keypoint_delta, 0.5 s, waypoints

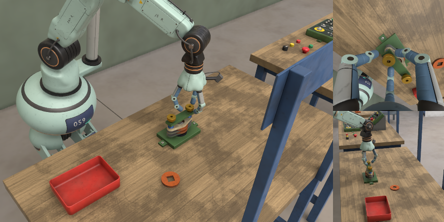R 111 686 912, 1 100 0, -41 1 -91, 46, tips 0 -33 145, 27 9 145, -23 21 145. Base. Camera 791, 3 61 79, 100 -5 0

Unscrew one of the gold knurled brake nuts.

R500500500524500473476500527t500503501i500506502m497495502 B500500500
